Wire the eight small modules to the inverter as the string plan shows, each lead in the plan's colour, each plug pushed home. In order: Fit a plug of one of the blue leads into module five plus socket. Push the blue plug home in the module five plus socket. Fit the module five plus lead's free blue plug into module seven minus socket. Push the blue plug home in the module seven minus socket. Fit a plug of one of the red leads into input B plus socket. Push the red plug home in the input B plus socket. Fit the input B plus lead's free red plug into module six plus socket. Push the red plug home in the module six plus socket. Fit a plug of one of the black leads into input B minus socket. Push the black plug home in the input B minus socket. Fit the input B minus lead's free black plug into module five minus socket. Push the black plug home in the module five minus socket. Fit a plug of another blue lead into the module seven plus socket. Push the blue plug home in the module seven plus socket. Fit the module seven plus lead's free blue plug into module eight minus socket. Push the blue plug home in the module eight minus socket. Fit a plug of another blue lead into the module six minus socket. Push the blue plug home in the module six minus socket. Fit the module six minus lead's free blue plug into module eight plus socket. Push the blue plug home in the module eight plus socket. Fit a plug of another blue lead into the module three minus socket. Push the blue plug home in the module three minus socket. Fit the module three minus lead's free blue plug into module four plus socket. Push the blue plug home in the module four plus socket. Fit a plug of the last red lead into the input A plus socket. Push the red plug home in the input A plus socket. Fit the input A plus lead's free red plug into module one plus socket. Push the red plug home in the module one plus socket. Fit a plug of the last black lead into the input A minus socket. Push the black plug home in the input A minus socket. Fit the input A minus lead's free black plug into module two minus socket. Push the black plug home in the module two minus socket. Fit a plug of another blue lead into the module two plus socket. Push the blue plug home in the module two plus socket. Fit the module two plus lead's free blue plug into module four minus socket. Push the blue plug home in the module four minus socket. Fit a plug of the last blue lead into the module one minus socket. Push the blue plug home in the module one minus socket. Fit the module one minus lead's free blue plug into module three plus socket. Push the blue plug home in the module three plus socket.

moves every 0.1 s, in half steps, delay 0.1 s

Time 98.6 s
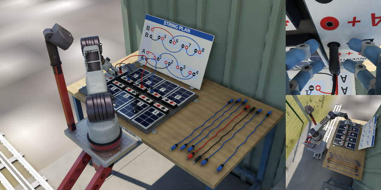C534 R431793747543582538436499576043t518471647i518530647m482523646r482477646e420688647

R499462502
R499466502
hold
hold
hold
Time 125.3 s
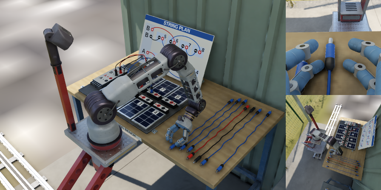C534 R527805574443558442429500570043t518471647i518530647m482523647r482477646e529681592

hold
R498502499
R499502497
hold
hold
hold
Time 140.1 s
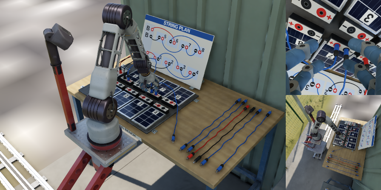C534 R499766655518593530403511523043t518471647i518530647m482523646r482477647e466627595

R549448401448500507500
R570464408443506512500
R585476414442510515500
R593484421442512520500
R591488425447512524500
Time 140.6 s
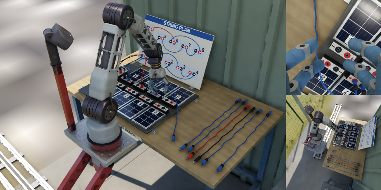C534 R514756630509598485403512520043t518471647i518530647m482523646r482477647e469624586

R582492436453512524500
R569496446463512522500
R550498462472510517500
R535498473482506512500
R518500488491504507500
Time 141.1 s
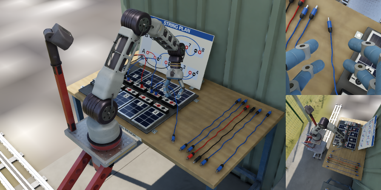C534 R531754615488588454404501527043t518471647i518530647m482523646r482477647e487635593

R506500496
R500500500498500499500
R500500500
hold
hold
hold
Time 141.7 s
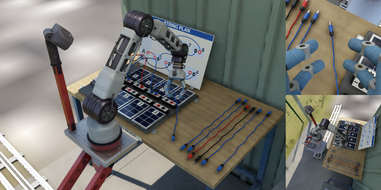C534 R532754614486587452404500528043t518471647i518530647m482523646r482477647e490637594

R499526493493498501500
R499554487483496504500
R499588482475496509500
R497604475468494509500
R496618472467492508500
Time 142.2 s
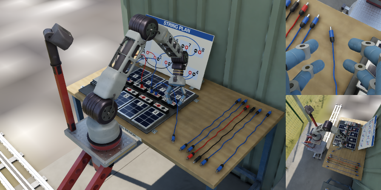C534 R532766610484579441403499526043t518471647i518530647m482523646r482477647e495644600

R494618472467490506500
R497606475472492506500
R498588480477492504500
R498564484484494502500
R497544490488494502500
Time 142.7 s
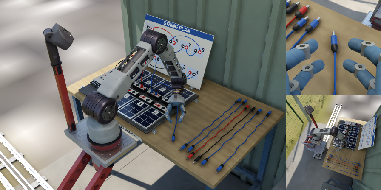C534 R531792603485560422402500518043t518471647i518530647m482523646r482477647e506671616

R498522495
hold
hold
hold
R497518486
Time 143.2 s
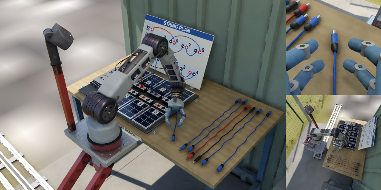C534 R530796602486557419401500517043t518471647i518530647m482523646r482477647e507678618

R493534469500498500500
R490540457
R490532457503498499500
R491522458
R493510465
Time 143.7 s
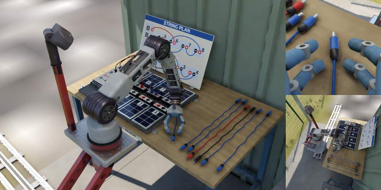C534 R528804594488558420401500515043t518471647i518530647m482523646r482477647e510680617

R498502480
R499500493
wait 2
R500500500
hold
R501502498
hold
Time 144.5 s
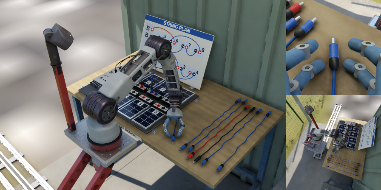C534 R528805590488558420401500515043t518471647i518530647m482523646r482477647e511680616

hold
hold
Rm500487499r500515498
Rm500480493r500520493
Rm500480493r500520493
Rm500481491r500519491
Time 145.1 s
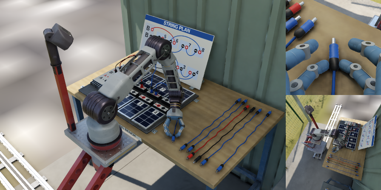C534 R528805589488558420401500515043t518471647i518530647m482515645r482486645e511680616

Rm500481491r500519491
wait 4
R498476504503502499500
R498452510507504499500
R495438522523508492500
R495442535538512485500
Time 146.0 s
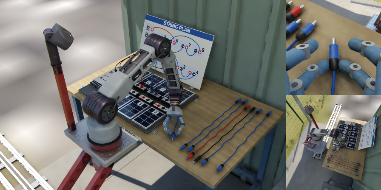C534 R527800590487560421401501517043t518471647i518530647m482514645r482486645e510675614

R492442542549518481500
R491448548553518481500
R490448552554518479500
R491448555554518479500
R489448558552520478500
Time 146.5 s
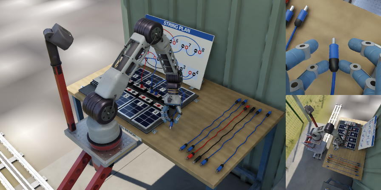C534 R526787602491588453405506531043t518471647i518530647m482514645r482486645e499648601

R488450562553518476500
R488454573554516474500
R489460580554516474500
R487470594553516476500
R486480604551514475500
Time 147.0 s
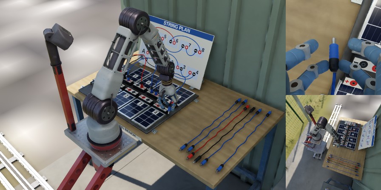C534 R524775621508600499413507549043t518471647i518530647m482514645r482486645e484631588

R486496615549512475500
R485512617547510476500
R487526611540510477500
R488536603532510479500
R494544579523506486500
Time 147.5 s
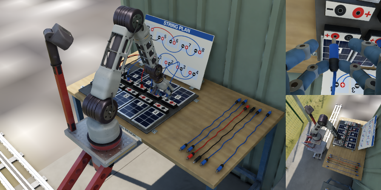C534 R521774650531588536421503561043t518471647i518530647m482514645r482486645e479632596

R497550555515504491500
R501546530
R502538516
R502522505
R500510500
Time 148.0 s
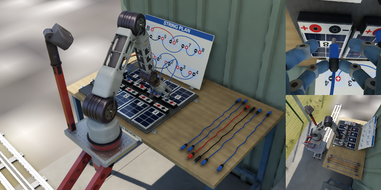C534 R521784663539581544423502564043t518471647i518530647m482514645r482486645e481643610

hold
hold
hold
hold
R497508501
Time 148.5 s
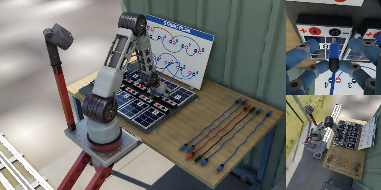C534 R521786663539581544423502564043t518471647i518530647m482514645r482486645e482644611

R496516500502500501500
R496516498
R499510497
R500508500
R500510500
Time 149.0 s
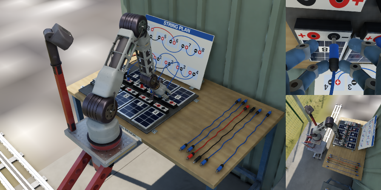C534 R521788663538581545423501564043t518471647i518530647m482514645r482486645e483646613

R500508500
R500506500
hold
R500502500
hold
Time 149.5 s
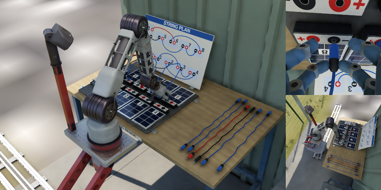C534 R521790663538581545423501564043t518471647i518530647m482514645r482486645e483648614

hold
R500506500
R499510502
R499514502
R500516500
hold
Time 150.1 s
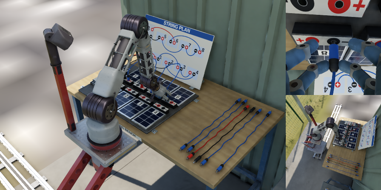C534 R521792663539581545423501564043t518471647i518530647m482514645r482487645e484649614

hold
R500506500
hold
Rm500502499r500498499
Rm500510499r500490499
Rm500509498r500491498
Rm500510498r500490498
